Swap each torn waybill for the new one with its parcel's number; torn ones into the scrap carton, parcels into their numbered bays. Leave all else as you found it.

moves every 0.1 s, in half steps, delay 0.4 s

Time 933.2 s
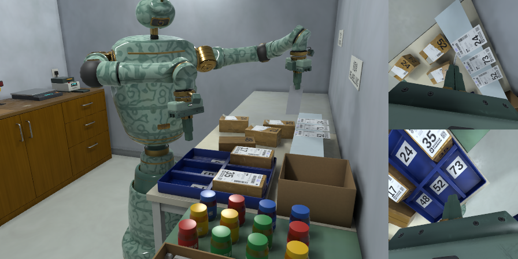C517 R497586483506600493423500437000e422530497 L611561576505600508533505406000e589525640

L425502446498560495500
L425502446499560491500
L425504446499562491500
L423504445499562491500
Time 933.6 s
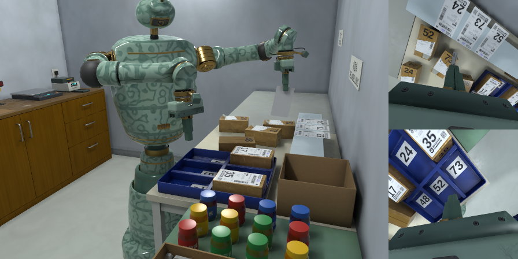C517 R497586483506600493423500437000e422530497 L595561566506600500487501401000e590523636

L423504445498560488500
L422504447498560488500
L424506448500562489500
L427506447499560487500
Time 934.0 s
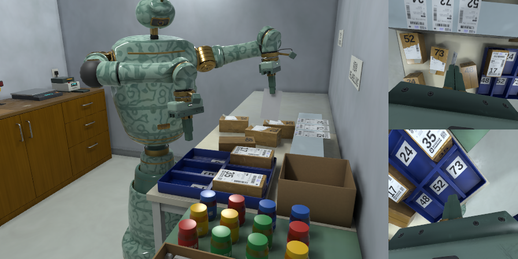C517 R497586483506600493423500437000e422530497 L579562554512599495444503417000e591516626

L429506447497560486500
L430508450497560486500
L433508453496560483500
L436508455495558481500
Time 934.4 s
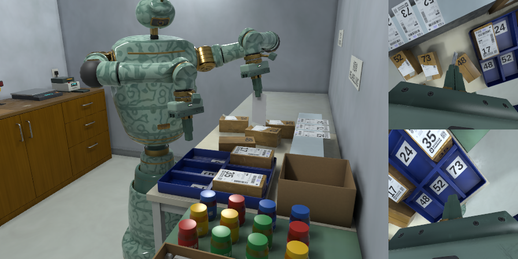C517 R497586483506600493423500437000e422530497 L563562543517598489414509450000e590512612

L438510455493556480500
L437510457491558479500
L439510458491558479500
L441510459491556479500
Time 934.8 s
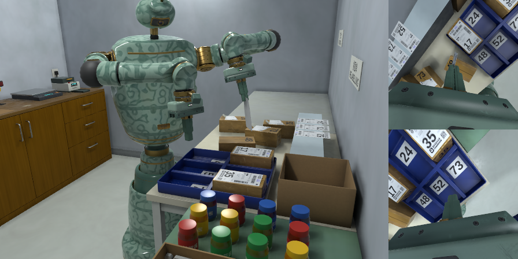C517 R497586483506600493423500437000e422530497 L548564532522595478402520492000e586510597

L440510461491556479500
L439510460491556479500
L439510458491556479500
L444508462493544484500
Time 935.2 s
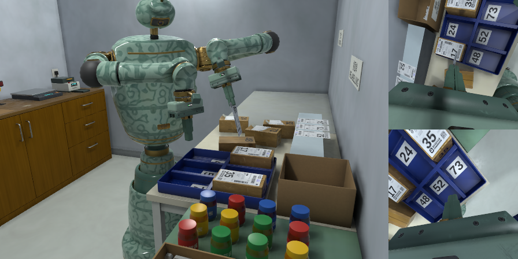C517 R497586483506600493423500437000e422530497 L535566523524590463412536531000e581512584

L454508470497522492500
L469506481499508497500
L485502490
L495500496
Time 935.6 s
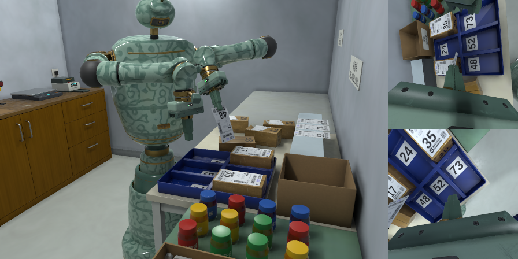C517 R497586483506600493423500437000e422530497 L522569514519584448440551561000e576517574

hold
hold
hold
hold
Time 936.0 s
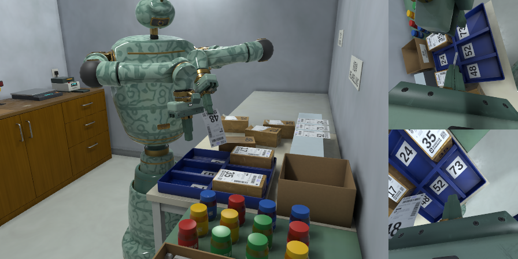C517 R497586483506600493423500437000e422530497 L514570509516582446449554566000e572518568

L499500502
hold
L499500502
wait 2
B500499502
B501496510
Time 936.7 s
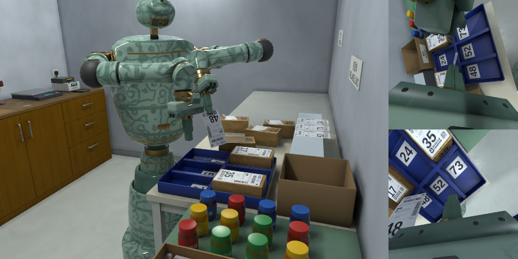C517 R497586483506600493423500437000e422530497 L514570509516582445448554566000e572519568

B503491521
B505486532
B506482542
B508478551
B509475559
B510473566
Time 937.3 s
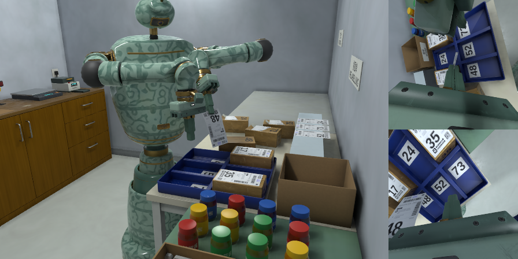C517 R500586484506600493425500434000e424530495 L516570510518582446446554565000e571519570

B511471571
B512468575
B512467577
B513467578
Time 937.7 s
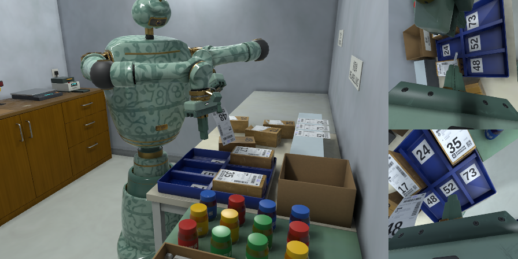C517 R512586486507600494435500424000e435530485 L524570514526582449437554556000e570519582

B513468577
B512469574
B511470571
B510473565
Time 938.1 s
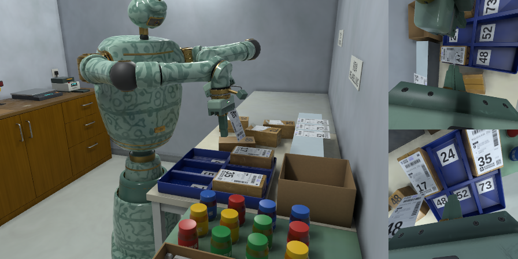C517 R529586492508600496454500411000e454530475 L535570522537582456426554540000e563519600

B509476558
B507479550
B506483541
L497498501 B505487530
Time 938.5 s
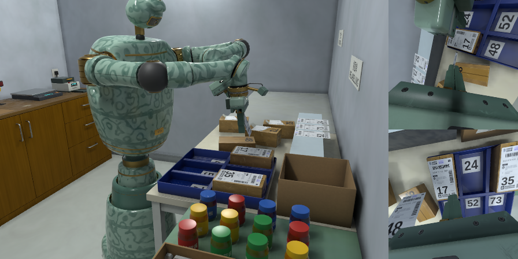C517 R544586502509600498476500403000e476530468 L543570533546582466419554522000e554519615

B503491519
B501496509
hold
hold
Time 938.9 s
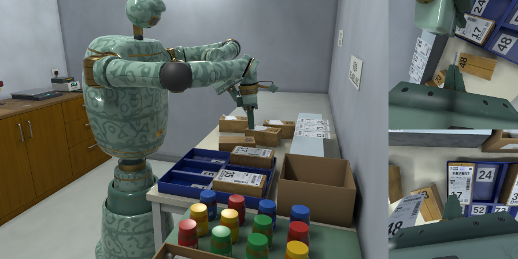C517 R554586512509600499491500400000e491530467 L547570542550582473416554509000e545519624

hold
hold
L495510496
L493520491500502500500
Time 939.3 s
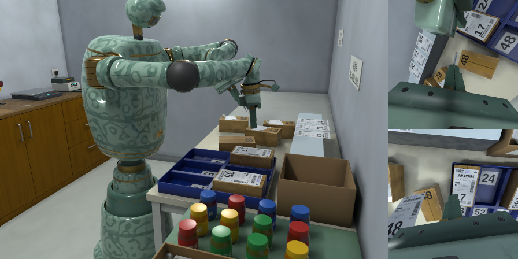C517 R555586514509600500495500400000e495530467 L548570544551582475416554506000e543519626

L494524489500504500500
L493520491
L493512495
hold
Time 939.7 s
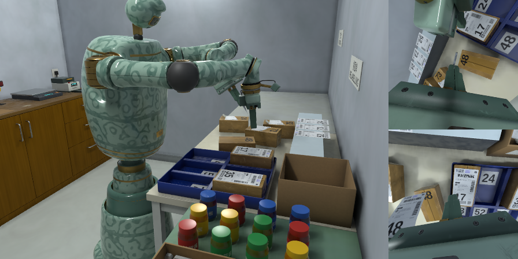C517 R555586514509600500495500400000e495530467 L548571543551582475416554506000e543519625

hold
hold
L502516496500502500500
L500532496
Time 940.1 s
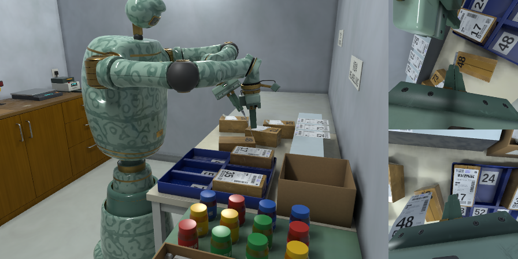C517 R555586514509600500495500400000e495530467 L547575541551582474416554508000e544522623

L484534498
L467528502
L460528503
R498502506499504502500 L462532504
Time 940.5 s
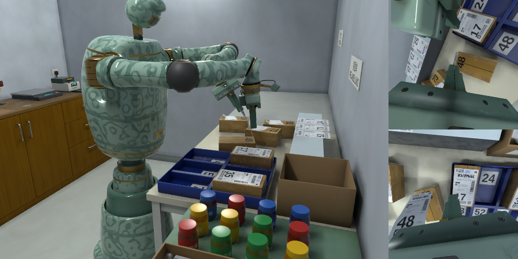C517 R555586514509600500495500400000e495530467 L547577541551582474416554508000e544523623

R499520534502522512500 L466536504
R497538566507540520500 L471540503
R497548583505546524500 L477542504
R497550583504542521500 L481542503
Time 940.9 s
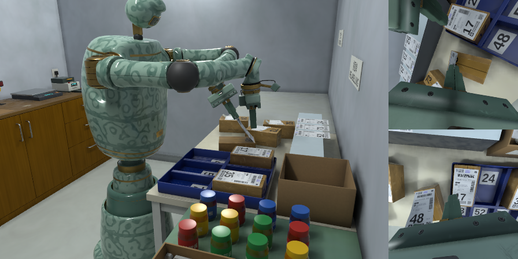C517 R555586514509600500495500400000e495530467 L541584541551582474416554509000e544527620

R495556580504526512500 L487542501
R496558574502512505500 L491538501
R498552547 L496524500
R499540519 L497506501501500498520
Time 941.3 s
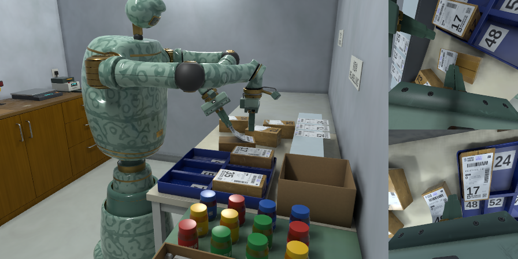C517 R555593526496600502470501405000e500532480 L535593542551582474416554508000e544533617

R500522504
R500512500
hold
hold
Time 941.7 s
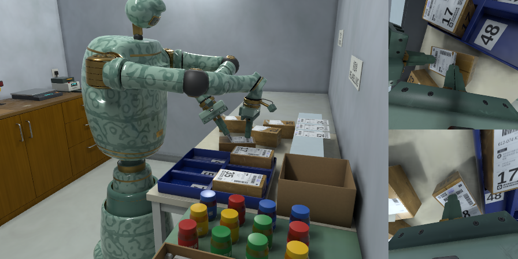C517 R554605540490599504458499409000e503540495 L533600542551582474417555508000e544538615

hold
L500496500499500502500
L491480501500500511500
L480464502501500518500
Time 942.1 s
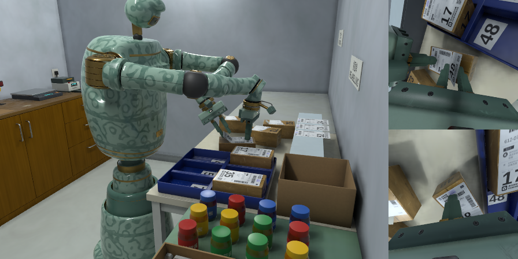C517 R554607541491599504458500409000e503541495 L533601542551582474417555509020e544539615

L482466501501500513500
L491482501500500504489
L504510500499500497500
L513532499500500494488
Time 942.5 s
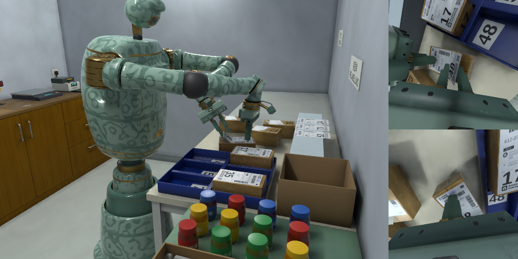C517 R554607541491600504458500409000e503541495 L532599542549583474415552509020e544537616

L524538499
L530532499499500497500
L524530499
L511528500
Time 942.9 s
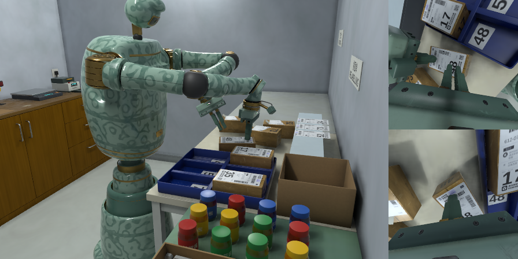C517 R554607541491600504458500409000e503541495 L529595542545586474413548509008e544534616

L487518501
L470502505
L473482513
L497458523
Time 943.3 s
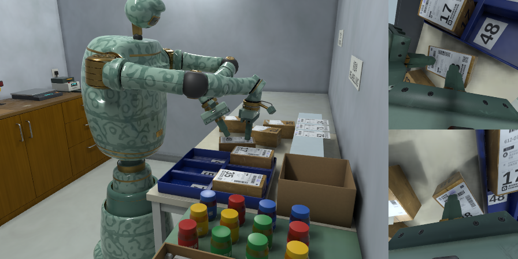C517 R554607541491600504458500409000e503541495 L534603542547585474414550509000e543540618

L528464553501500503500
R500510500 L547484580
R500500500 L554492591501502503500
R493490501500494500500 L554492589505506504510
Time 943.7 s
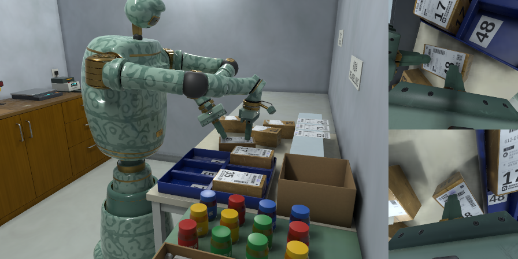C517 R554607541491599504458500409000e503541495 L531603543547584474414551509000e543540617

R464490505499474493500 L552488569513524510508
R436494504497456486500e491486438 L548484546523542513509
R448508500497464490500 L541480525526550515500
R479514498499480497500 L537480515528552516512
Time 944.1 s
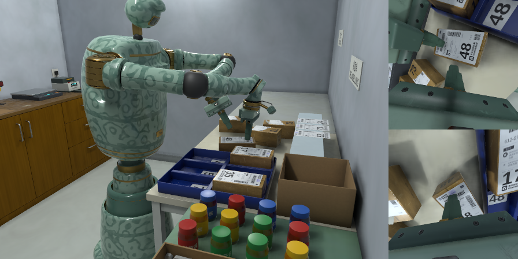C517 R554607541491599504458500409000e503541495 L539597558546585474413549509000e541536638

R498500499500484500500 L538484513528554516500
R500480500499484497540 L538486513528554516509
R498466499499490487540 L534486512524554516500
R496460498497496475540 L534486512521554517511
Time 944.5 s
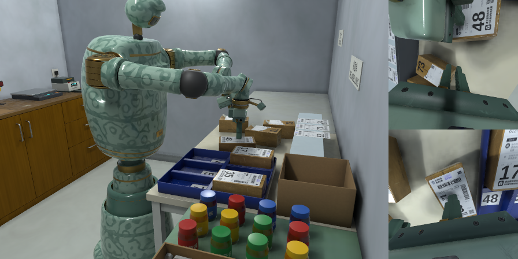C517 R545606542497600501480500402000e501539486 L550594569531592477416538538011e536530653

R496460500497500471540 L534492512518556518500
R496464500497500471540 L533496514516556519515
R496478500499500482520 L533500514511556520500
R497492501 L533500514508556523516
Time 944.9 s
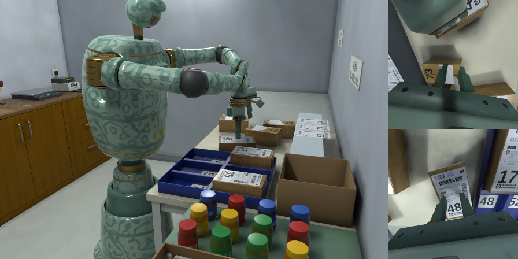C517 R545603542501600500490500401040e501537484 L559591572512598487436518575027e537526649

L533504514507556525500
L535506514505556524516
L535508514503556525500
L533508514501554524517
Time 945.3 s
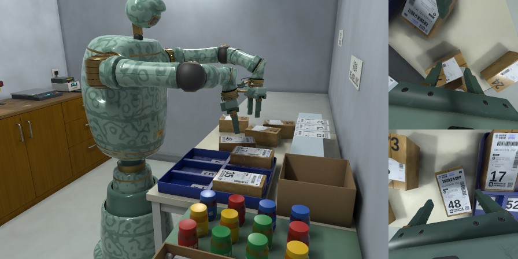C517 R544596542521598498490500400100e500532479 L566590574493600497472501596053e540526642

L532508513502552522500
L530506512502546520500
L519504508503530514500
L509500506502514505500
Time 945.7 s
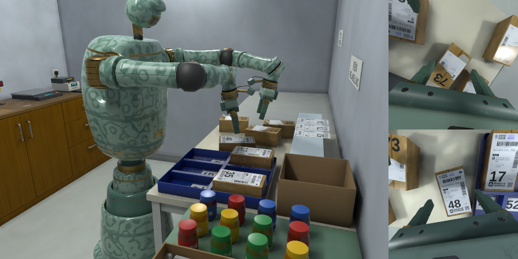C517 R544596542521598498490500400100e500532479 L574591577475596508515496599085e543530630

hold
L500500500
L498500499500500500500
hold
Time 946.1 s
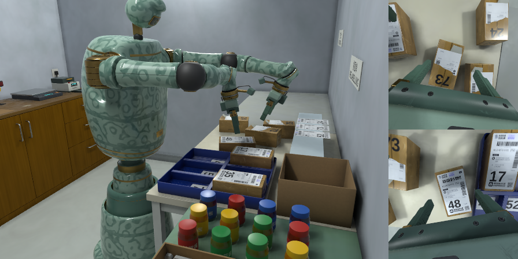C517 R544596542520598498490500400100e500532479 L580592579464591518546500589102e544534614

hold
R505528498500500496500 L492516484
R510560496499498493500 L482536471501502498500
R506572496 L478552480
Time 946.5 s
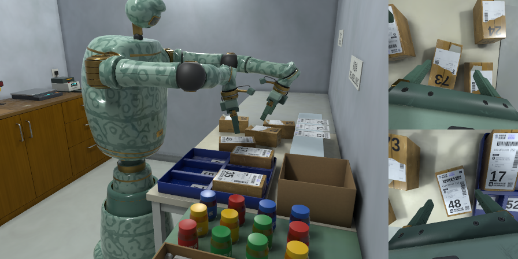C517 R544596542520598498490500400100e500532479 L581593580464591520548500588102e544534613

R500566500 L483556500
R499542502501500498500 L489562506
R498518499501500498478 L494560504
L498540499
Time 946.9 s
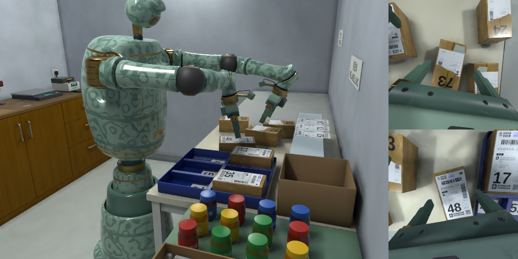C517 R545602541523597498491500400100e499537479 L579596576464591520549500587102e544536612

R498500499 L500516500
L500502500
R499500502500500500495
hold
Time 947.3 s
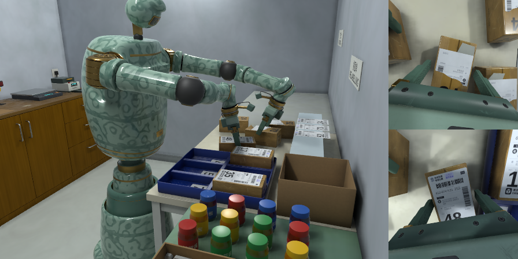C517 R546612541524597498491500400083e499543480 L576610577465591520549500587102e543544612

L500500500500500500475
hold
hold
hold
R498478499
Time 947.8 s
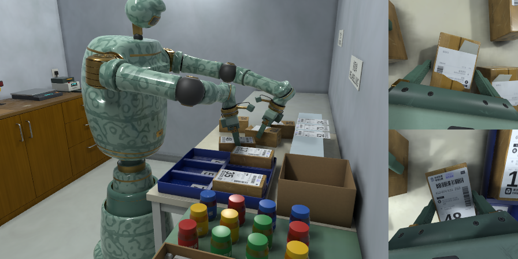C517 R546612541524597498491500400082e499543480 L576612576465591520549500587102e542545612

R498438499 L497498501500500500493
R493410497 L497484501500500500504e504484506
R484404491500502500500 L498458499
R463422474500508500500 L500452500
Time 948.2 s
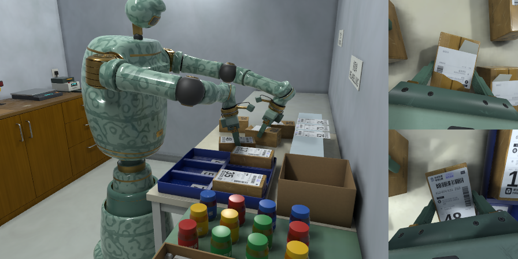C517 R546612541524597498491500400082e499543480 L577612576465591520549500587081e542545611

R437454453498516499500 L500472500
R418482441500520500500
R413494437499522502500
R413498437499522502500
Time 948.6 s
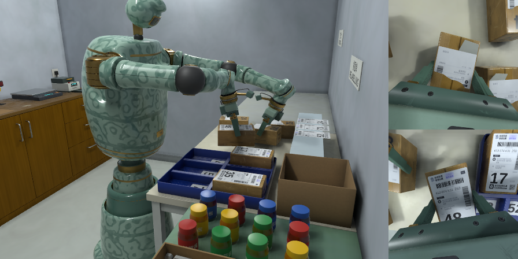C517 R544596540524597498491500400082e499533477 L576608576465591520549500587081e543542613

R418498441499520502500
R436500455499516502500
R463500474499510502500
R483498489 L499498502
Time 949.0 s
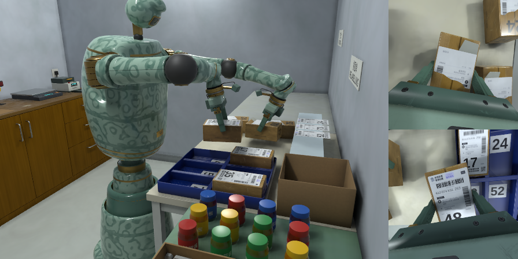C517 R529590529524597495477501403083e493525464 L577605576465591520549500587081e543541613

hold
hold
hold
R496528498 L472498467500490500500
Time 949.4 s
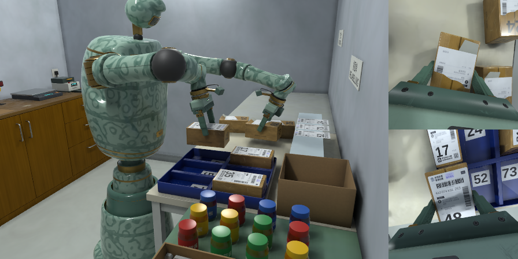C517 R515590519523597492466500406083e486521455 L577605576465591520549500587081e543541613

R494558498 L444498436500480500500
R496564498501502498500 L435500426500476500500
R498556499 L435500426498476499500
R499554502 L435502426497476501500e500496485
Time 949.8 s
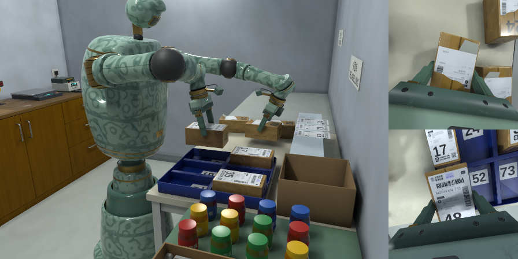C517 R515591519523597492466500406083e485521454 L576605576464591520548500588081e543541613

R497550501 L435506426499476502500
R498532499 L436510424500476500500
R500514500500500500510 L437512427500476500500
R497504501500500500509 L449520440498480499500
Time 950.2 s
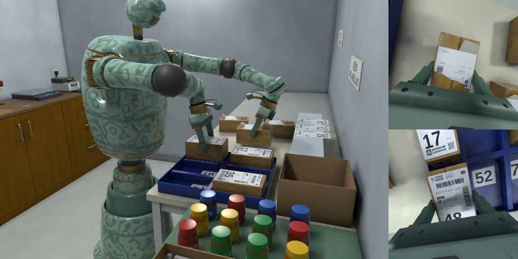C517 R514605518523597492465500406083e486531454 L562605560462592513532500595081e543541612

R497502501 L463526459498486499500
R500500500500500500500 L480520479
R500492500 L494510493
R503462499
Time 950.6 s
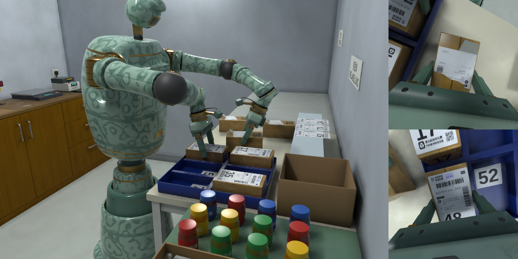C517 R514611519523597492465500406093e486537455 L548608544460591506514499599081e542541607

R504434500501502498500
R508424507506516496500
R510430517513534494497
R512446524516546493500
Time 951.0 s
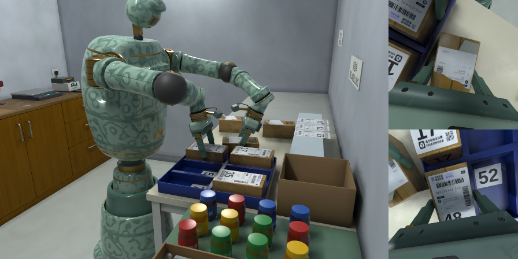C517 R514610518523597492465500406092e486537455 L545612540460591504510500599081e541544604

R510464528518550492491
R509476530522552489500
R510484528522554489489
R510490528519554490500
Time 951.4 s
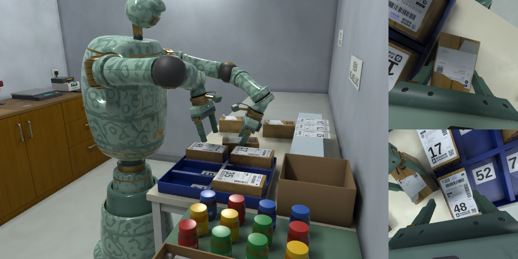C517 R517595521525597494449508414089e486526455 L545612540460591504510500599081e541544603

R512494529519552490487
R510498528520552489500
R511500531522554489484
R513504538522554489500
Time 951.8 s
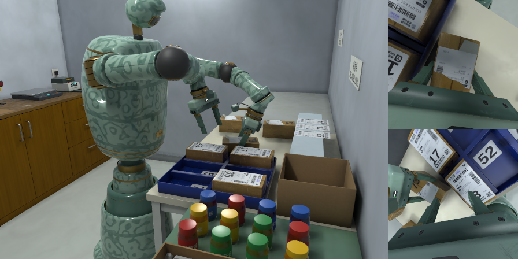C517 R519590527530595497421523444069e489521458 L545612540460591504510500599081e541544604

R516510545520550489484
R520520558513536490500e532518560
R520528562507520492500
R513522546503508493500
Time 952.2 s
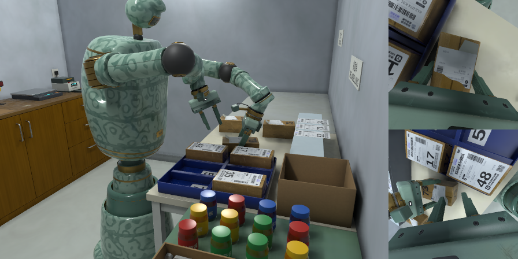C517 R522590534537593497408536483040e492519464 L545612540460591504510500599081e541544604

R505512524502502496500
R501504507
hold
hold
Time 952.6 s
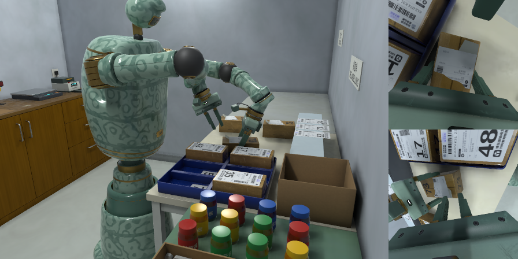C517 R526594546543590496410543508024e499522477 L545612540460591504510500599081e541544604

R514516503500500496500
R528532505499500491500
R533538505499500491500
R531536504499498491500
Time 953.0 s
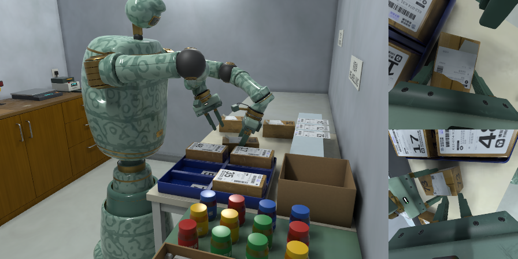C517 R527595547544590496411544509024e500523480 L545612540460592504510500599081e541544604

R527524502
R522508498501500498500
R519500497
R519498495499500497493
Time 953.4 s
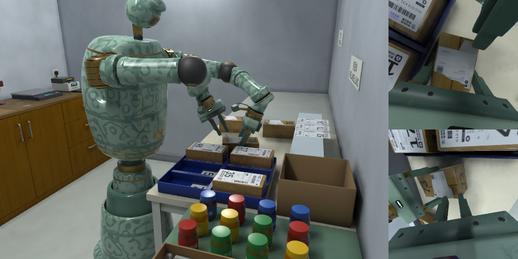C517 R532602548548587495413549508024e501528482 L545612540460592504510500599081e541544604

R521486496
R521478496500500496474
R503486499
R491496501
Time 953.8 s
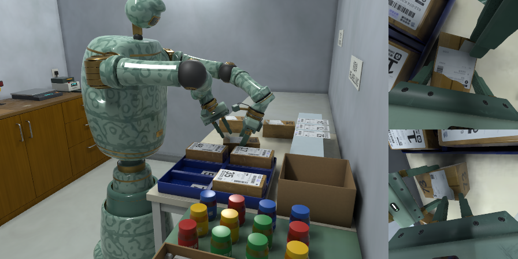C517 R535604549548588496413548508026e501531483 L546612540460592504510500599081e541544604

hold
R495494502502500496500
R496492498514500497500 L499504502500500500500
R496490494528500496500 L500506500
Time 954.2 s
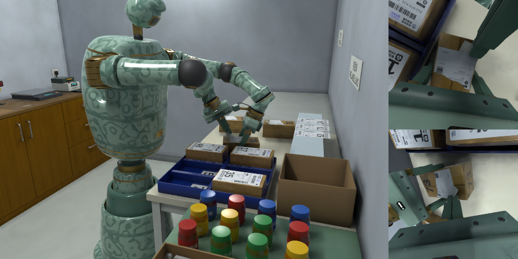C517 R537602548549587496413549508000e501530482 L545612540459591504510500599081e541544603

R497490492535500495500
R497490492535500495500
R498490495535500495500
R498490495534502496500
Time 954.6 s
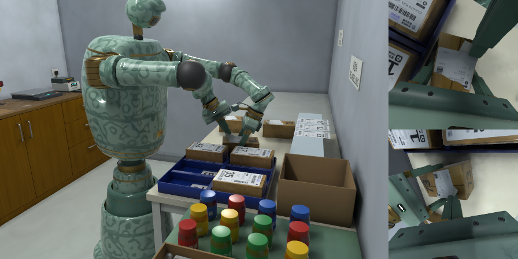C517 R537602548550587502414549512000e500531480 L544612540459591504510500600081e541544604

R497492492534502496500
R497492492535500495500
R497492490535500495500
R497492490536502495500
